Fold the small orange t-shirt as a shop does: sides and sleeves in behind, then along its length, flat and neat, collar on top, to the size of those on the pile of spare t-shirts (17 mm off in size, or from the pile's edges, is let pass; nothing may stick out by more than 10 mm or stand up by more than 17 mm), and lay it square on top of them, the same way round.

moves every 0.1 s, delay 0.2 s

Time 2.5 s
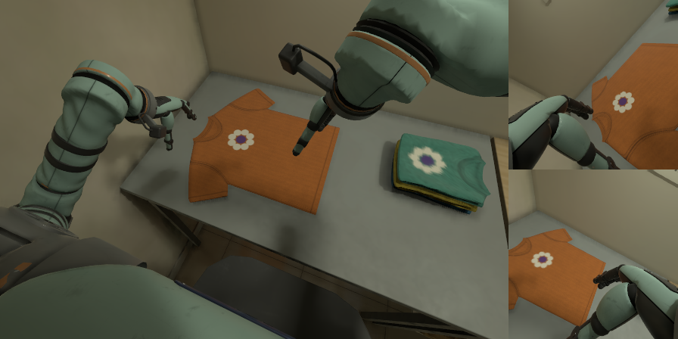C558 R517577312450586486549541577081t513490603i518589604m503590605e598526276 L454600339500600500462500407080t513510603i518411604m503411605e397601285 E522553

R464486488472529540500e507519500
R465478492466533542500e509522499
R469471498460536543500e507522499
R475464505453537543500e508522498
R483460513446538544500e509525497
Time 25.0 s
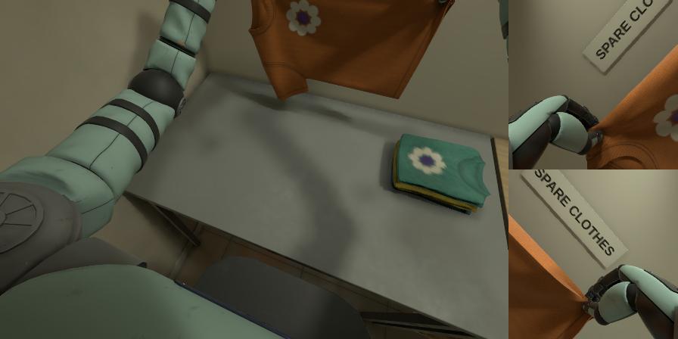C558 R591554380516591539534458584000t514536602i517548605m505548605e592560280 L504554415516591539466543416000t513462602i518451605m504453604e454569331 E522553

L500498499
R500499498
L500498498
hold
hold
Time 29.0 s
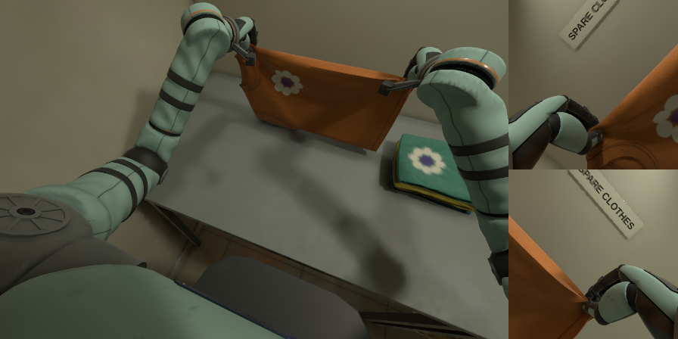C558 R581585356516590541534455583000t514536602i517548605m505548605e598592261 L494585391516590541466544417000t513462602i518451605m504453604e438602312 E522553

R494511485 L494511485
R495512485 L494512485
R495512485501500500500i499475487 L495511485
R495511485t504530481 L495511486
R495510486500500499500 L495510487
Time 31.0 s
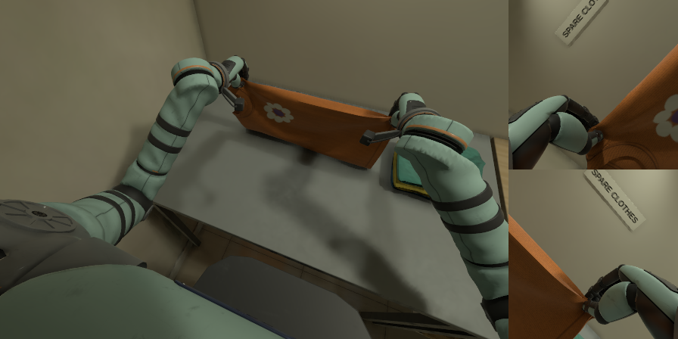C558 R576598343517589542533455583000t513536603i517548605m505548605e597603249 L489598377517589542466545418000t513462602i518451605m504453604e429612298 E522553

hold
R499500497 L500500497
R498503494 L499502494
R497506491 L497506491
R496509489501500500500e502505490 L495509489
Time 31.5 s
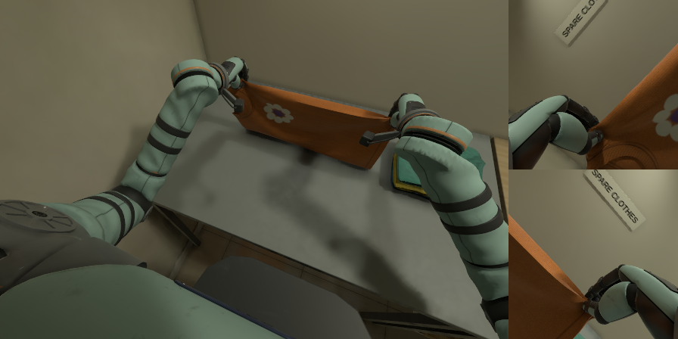C558 R575599342517589542533455583000t513536603i517548605m505548605e597604248 L489599376517589542466546418000t513462602i518451605m504453604e429612297 E522553

R495511486e502506488 L494511486
R494513485e500508486 L494513485
R494513485e499508486 L494514484
R494514484e499508485 L494514484501500500500
R494515484e499508485 L494514485
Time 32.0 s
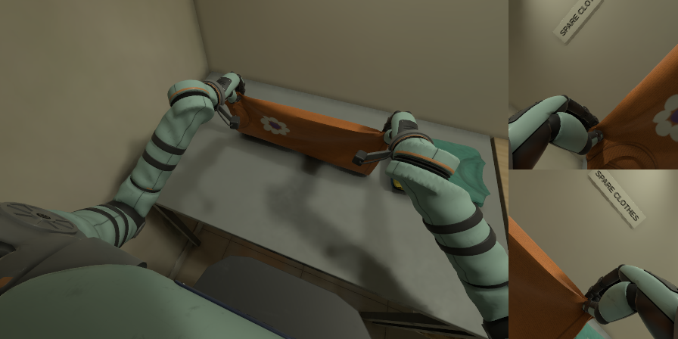C558 R573606335517589543533454582000t513536603i517548605m505548605e597608241 L486606370517589542466546418000t513462602i518451605m504453604e425616288 E522553

R494514485e499507485 L495514485
R494514485501500500500e499507485 L495514484
R494514485e499506484 L494515484
R494515484e498506485 L494515485
R494514484e498505485 L494514485
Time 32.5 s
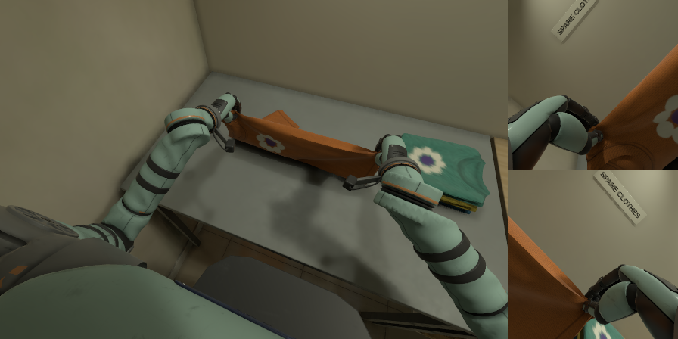C558 R569614327517588544533453582000t513536603i517548605m505548605e596612232 L483615361517589543466546418000t513462602i518451605m504453604e420619277 E522553

R494515485e498505485 L494515485500499500500
R494515486e498504486 L494515485
R495515486e499504486 L494515485
R495515485e499503486 L494515486
R494515485e498503486 L495515486
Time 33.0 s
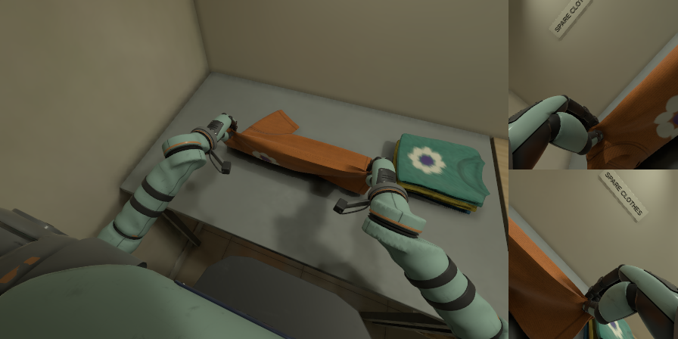C558 R566623319517588544533453582000t513536603i517548605m505548605e595615224 L480623354517589543467547418000t513462602i518451605m504453604e416620265 E522553

R494515485e498503486 L495515485
R495515486e498503486 L494515485
R494515485e498502487 L494514486
R494515485 L494514485
R494515485 L494514485
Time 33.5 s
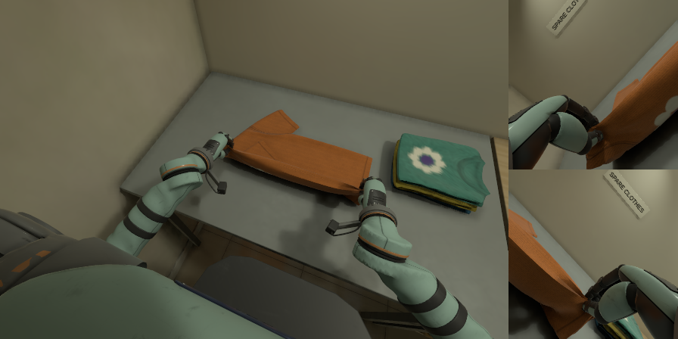C558 R563632312517588544533453582000t513536603i517548605m505548605e595616216 L477632346517588543467547418000t513462602i518451605m504453604e413620254 E522553

R494514485 L494513485
R495511486 L494512486
R495509488 L495510488
R496508490 L496508490
R497505492 L497505493
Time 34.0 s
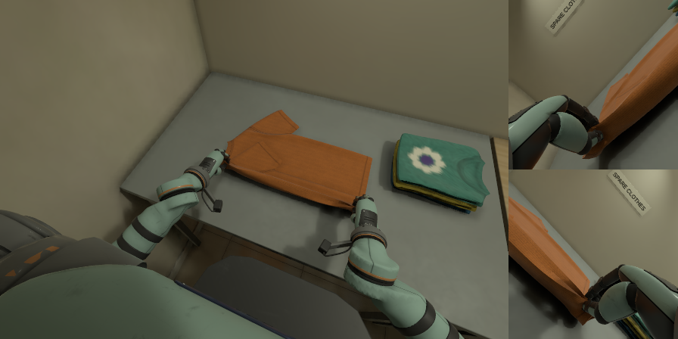C558 R560640305517588544533453582000t513536603i517548605m505548605e593617209 L474640339517588543467547418000t513462602i518451605m504453604e411618245 E522553

R498503495 L498503495
hold
hold
hold
L500498499
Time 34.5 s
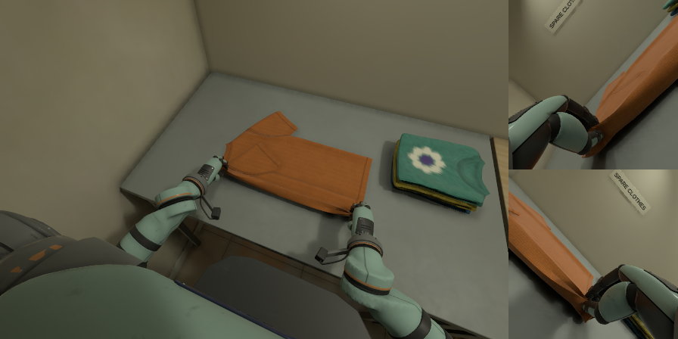C558 R559642302517588544533453582000t513536603i517548605m505548605e592618207 L473642337517589543467546418000t513462602i518451605m504453604e411617242 E522553

hold
R500499500 L500499500
hold
R500498500 L500498500
hold
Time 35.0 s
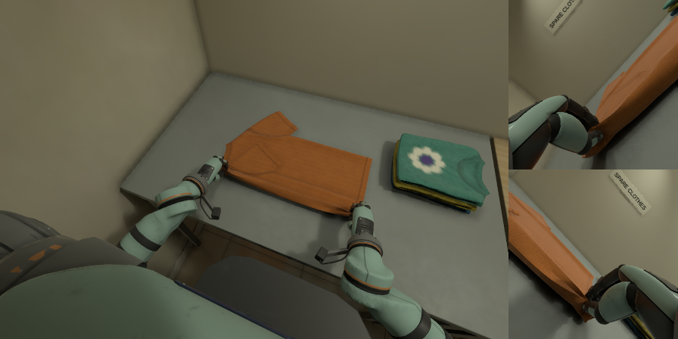C558 R559642303517588544533453582000t513536603i517548605m505548605e592618207 L473642337517589543467546418000t513462602i518451605m504453604e411617242 E522553

hold
R499500498e502499501 L500500498501501500500
R499502496 L500502497
R499502496500500499500 L499502497
L499501497t504474485i498521490m500509496
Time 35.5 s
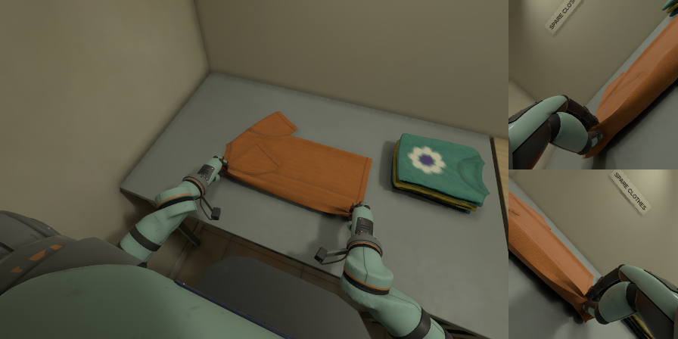C558 R559643302517588544533453582000t513536603i517548605m505548605e593617207 L473643337517588544466547418000t513462602i518451605m504453604e411617242 E522553

Rt503523488i499480491m499490495 Lt503481490i499516493m500506497
R500499499t500506497i500492497m499497498 Lt502484493i499514494m500505498
Rt499494502i500501500m499502500 Lt501490496i498510496m501502499
Rt499492502i500502500 Lt499501500i498504499m501498501
Rt499492502m500503501 Lt499509502i498499500m500496501
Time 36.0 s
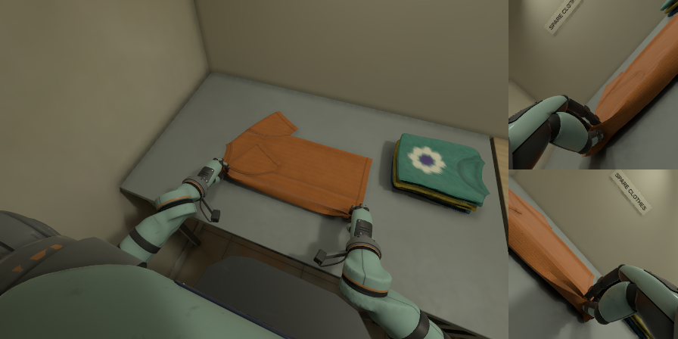C558 R559643302518588544533453582002t513534603i518549606m503548605e593618207 L473643336517588544466547418000t514462602i520451605m503454604e411617241 E522553

Rt500494501i500502500 Lt499510502i499498500m500496501
Rt500498500i500501500m500501500 Lt499510502m500497501
Ri500502500m500501500 Lt500507501i500497501m500497501
Rt500499500i500502500m500502500 Lt500504500i500497500
Rt500499500m500502500 Lt500501500i500498500m500498500
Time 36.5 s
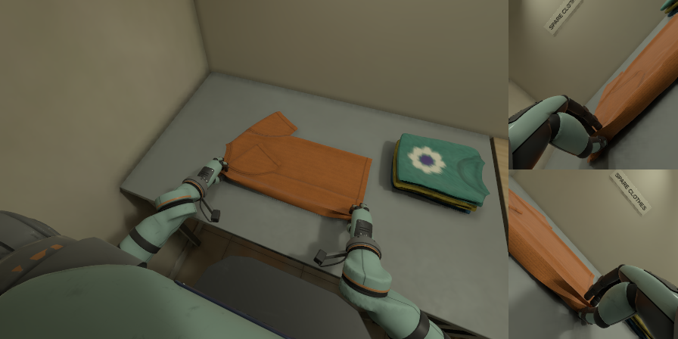C558 R559643301518588544533453582012t512527605i518551605m503551605e593618207 L473643336517588544466547418011t512473604i518449605m503449605e411617241 E522553

hold
Rt500499500i500501500m500502500 Lt500502500i500497500m500497499
Rt500498500i500502500m500503500 Lm500497500
Ri500502500m500502500 Lm500498500
hold
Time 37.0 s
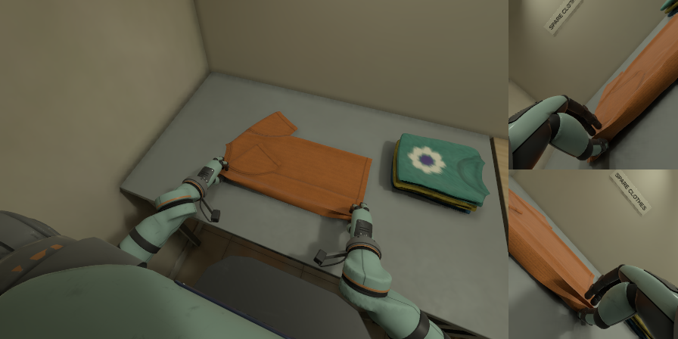C558 R559643301518588544533453582016t512525605i518553605m503554605e593618207 L473643336517588544466547418017t512475604i518446605m503446605e411617241 E522553

Ri500501500
hold
Rt500498500i500502500m500501500 Lt500503500i500498500m500497500
Rt500497500i500503500m500503500
Lm500498500
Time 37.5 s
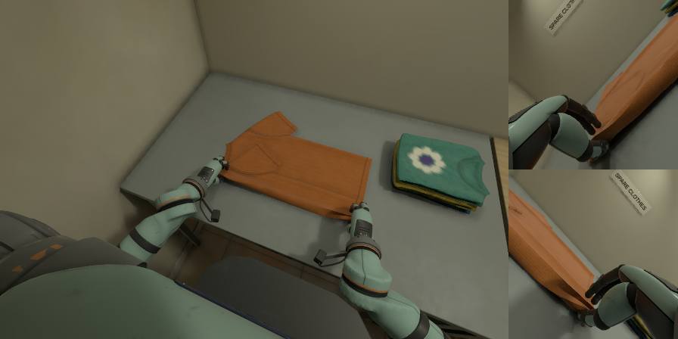C558 R559643301518588544533453582019t512524605i518555605m503555605e593618207 L473643336517588544466547418019t512477604i518444605m503445605e411617241 E522553

Ri500501500
hold
hold
Rt501498500i500502500m500501500 Lt500502500i500497500m500498500
Rt501497500m500502500
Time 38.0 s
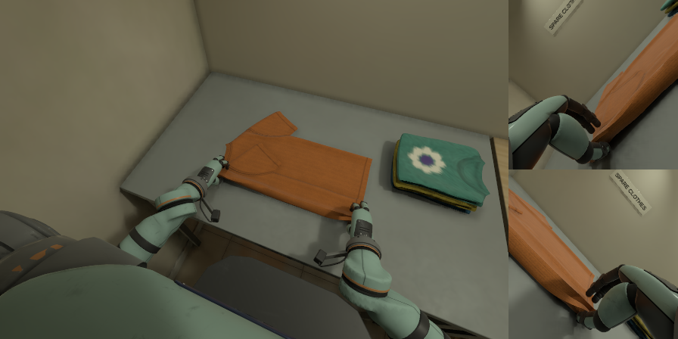C558 R559643301518588544533453582024t512521605i518557605m503558605e593618207 L473643336517588544466547418024t512479604i518443605m503442605e411617241 E522553

Ri500502500 Lm500498500
hold
hold
hold
Rt500499500i500502500m500502500 Lt501503500i500498500m500497500
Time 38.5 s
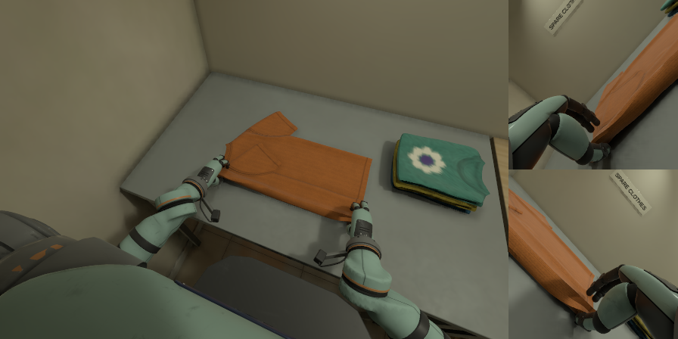C558 R559643301518588544533453582028t513519605i518560606m503560605e593618207 L473643336517588544466547418028t512481604i518440605m503440605e411617241 E522553

Rt500498500i500503500m500503500
hold
hold
hold
hold
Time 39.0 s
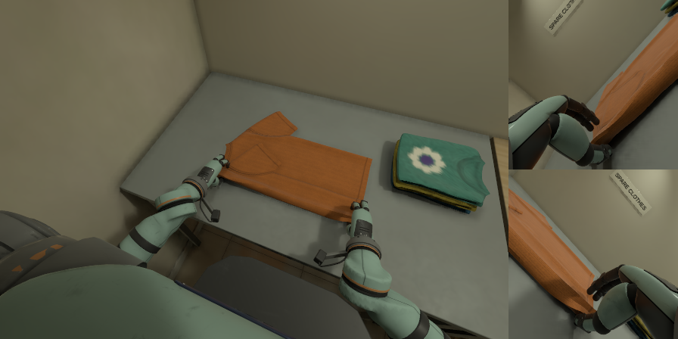C558 R559643302518588544533453582033t513517605i518562606m503563606e593618207 L473643336517588544466547418033t513483604i518438605m503437605e411617241 E522553

Rt500498500i500501500m500501500 L500498499t500501500i500499500m500499500
R499498497 L499498497
R498497495i500501500 L498497496t500502500i500498500m500498500
R498496494t500498500i500501500m500501500 L498495494t500502500
R497495493t500498500i500502500m500501500 L497494492t500503500i500498500m500498500
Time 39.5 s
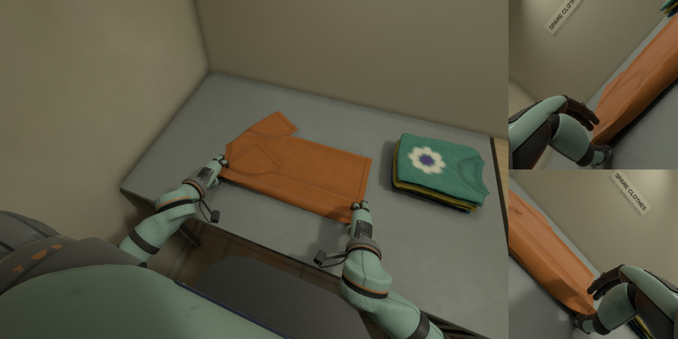C558 R558643300518588544533453582035t513516605i518563606m503563606e592618206 L472643335517588544466547418035t513484604i518437605m503436605e410617240 E522553

R497493493t500498500m500502500 L497494493
R498492494 L498493494
R499492496499500500500 L499491496499500500500
R499490498498500501500 L500490498
R499488499 L500488499498500500500
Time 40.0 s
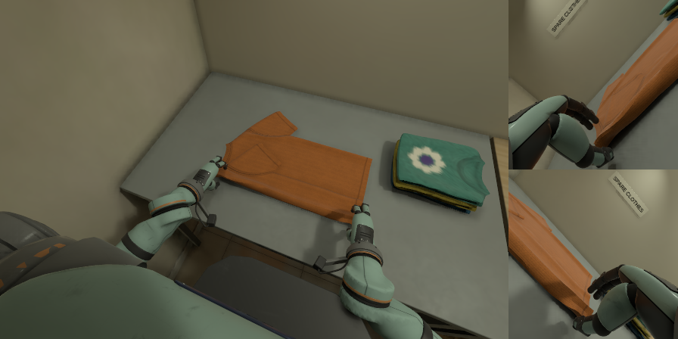C558 R557640298518589543533453582039t513514605i518565606m503565606e592618204 L471640332517588543466547418039t513487604i518435605m503435605e409615238 E522553

R500486499498500501500e499500503 L499486499498500501500
R500484499e499501505 L499483499498500501500
R500482499498500500500e497502505 L500481499498500501500
R500480499498501501500e494503505 L500480499498500501500
R500480500498501501500 L500481500498500501500
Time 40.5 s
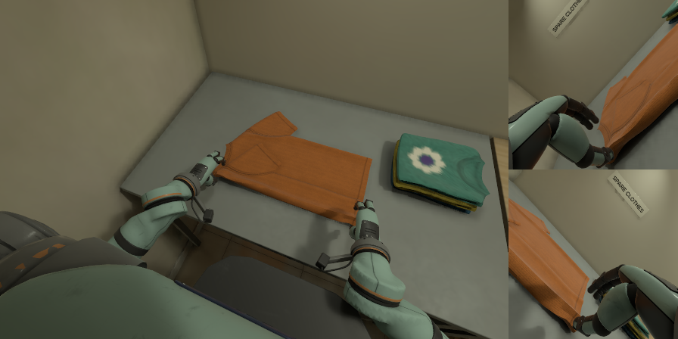C558 R557632297516590540533457584039t513514605i518565606m503566606e591619205 L471632332516590540466543416039t513487604i518435605m503434605e407615241 E522553

R500487500 L500488500
L500495499
hold
R500499499
hold
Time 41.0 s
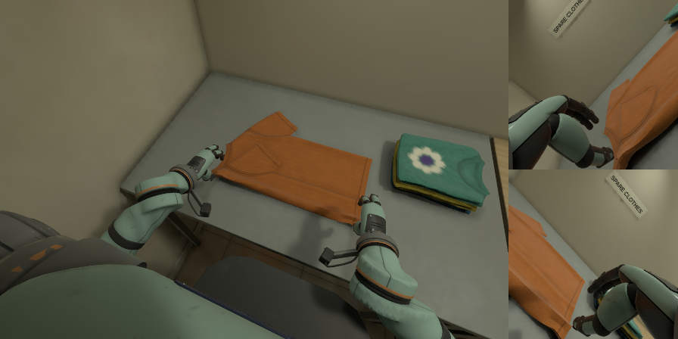C558 R557627297516591538535459584039t513514605i518565606m503566606e589620207 L471627332515591538465541416039t513487604i518435605m503434605e407615243 E522553

R499499500499500501500 L502498500499500500500
R497499501497500501500t500499500i500501500 L505498499497500501500i500499500
R496499503496500501500 L509499498496500502500
R495500504495500502500m500501500 L512500498495500502500t500501500m500499500
R494501504493500503500 L513501497493500503500e514509514
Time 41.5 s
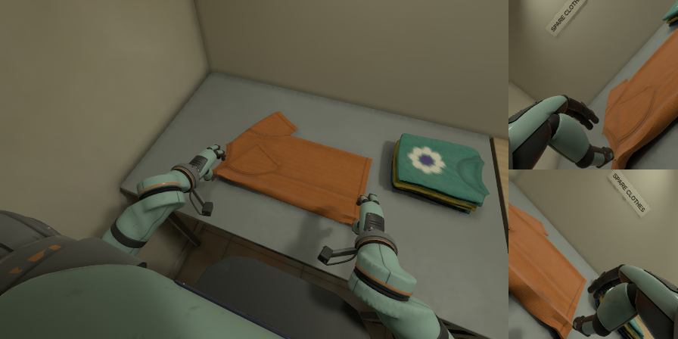C558 R556628298514593534535463586040t512513605i518566606m503566606e586621208 L473628331514593535465538414040t513487604i518435605m503434605e409617246 E522553

R492502504493500503500t500499500i500501500 L514502497492500503500i500499500e517509516
R492503505492499503500 L514503497492500503500e520510514
R493504505492499504500t500499500m500501500 L514504496492500503500t500501500m500499500e522509512
R494505504492500504500 L513505496491500504500e522508511
R494505503492500503500t500499500i500501500 L512505496491500504500t500501500i500499500
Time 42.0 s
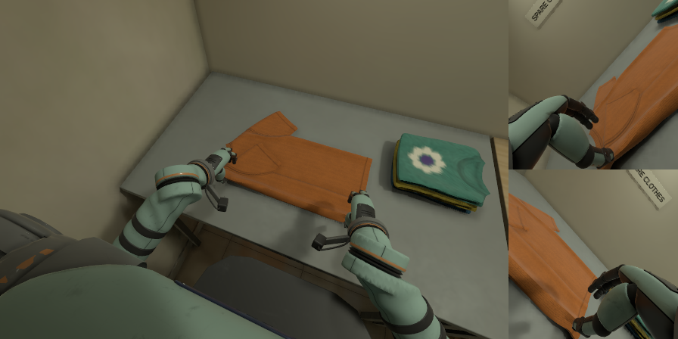C558 R552630300508597521536478590042t512512605i518567606m503567606e578624214 L480630329509597521463523410041t513488604i518434605m503433605e419622252 E522553

R494506503492500503500 L511506496492500503500
R494507503492500504500e489502510 L510508495492500503500
R493509502493500503500e497500511 L510509495492500503500
R493512502493500503500e502499510 L510511495493500503500e510502508
R495514501493500503500e501499507 L507513496493500503500e504500507
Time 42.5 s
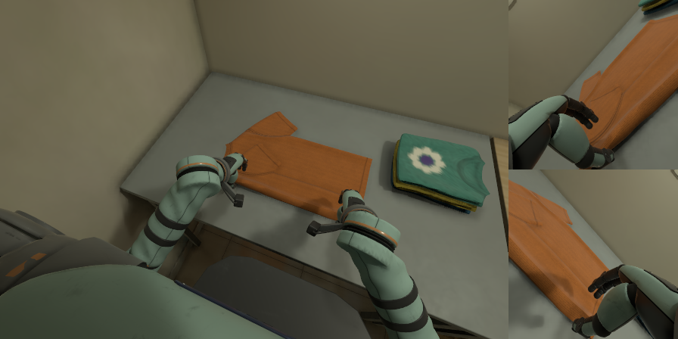C558 R548635302502600506537494593043t512512605i518567605m503567606e572625219 L486635327502600505462506407043t513488604i518433605m503433605e430625256 E522553

R496514499494500503500e499500503 L504514496494500503500e504500503
R498512498496500502500 L502511497496500501500
R499509498 L500509498
R500506499 L499506499
R500504499 L500503499
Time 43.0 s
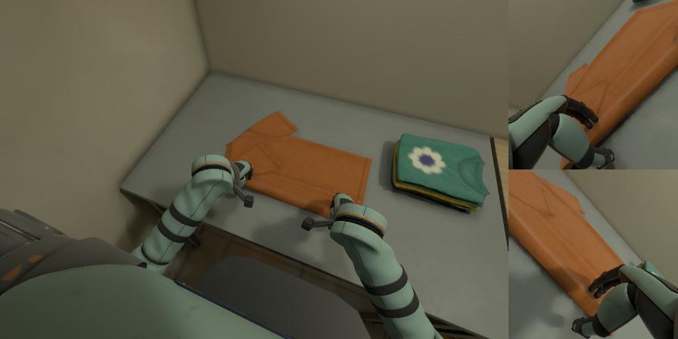C558 R546643301498600496537504593043t512512605i518567605m503567606e572624221 L488642325499600496463496407043t513488604i518433605m503433605e431625258 E522553

R500501498 L500501498
R499499497 L499500497
R499498497 L499499497
R499498496 L499498496
R498499495 L498498495
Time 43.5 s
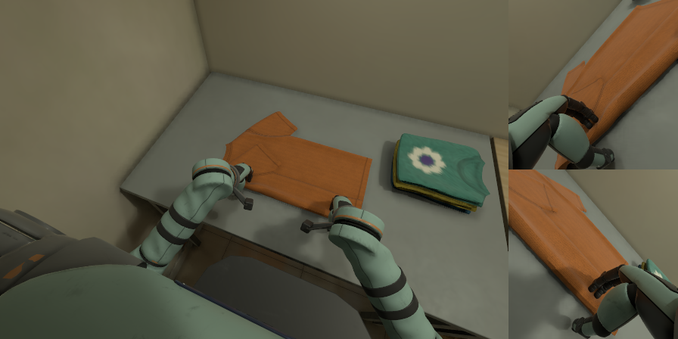C558 R546644301498600496537504593043t512512605i518567605m503567606e573624220 L488644325499600496462496407043t513488604i518433605m503433605e430625257 E522553

R498499495 L498499494
R498499495 L498499494
R498499494 L498499495
R498498494 L498499495
R498498494 L498498495
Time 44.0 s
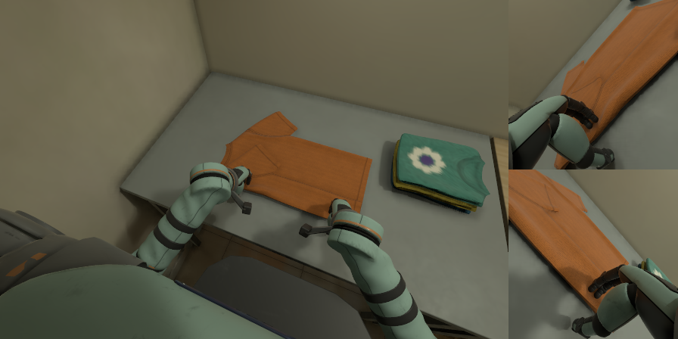C558 R545644298498600497537504593043t512512605i518567605m503567606e572625218 L487644322499600496463496407043t513488604i518433605m503433605e429625254 E522553

R498499495 L498498495
R499499496 L499498496
L499499497
R499498498 L499499498
hold
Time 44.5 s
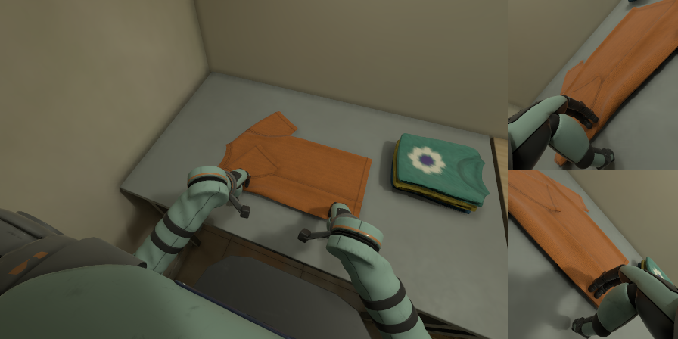C558 R544644297498600496537504593043t512512605i518567605m503567606e572625216 L486644320499600496463496407043t513488604i518433605m503433605e428625253 E522553

R500499499
hold
hold
R500495499 L500494499501500500500
R500490499501500499500i500499500 L500489499i500501500
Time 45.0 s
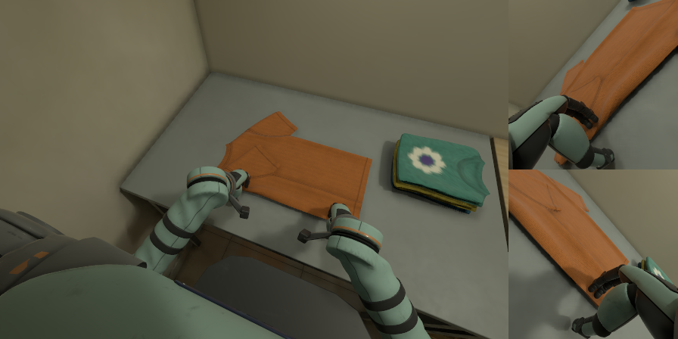C558 R544644296498600496537504593043t512512605i518567605m503567606e572625216 L486644320499600496462496407043t513488604i518433605m503433605e427625253 E522553

R500486500e499500504 L501484500501500500500
R501484501501500499500t500501500m500499500e502499508 L502481501502500500500t500499500
R503483503502500500500e502499509 L503481506m500501500e504501515
R505483506i500499500e503498512 L505482512501500500500e502500525
R507485511e504497515 L507484519t500495500i499503500m500502500e509500528
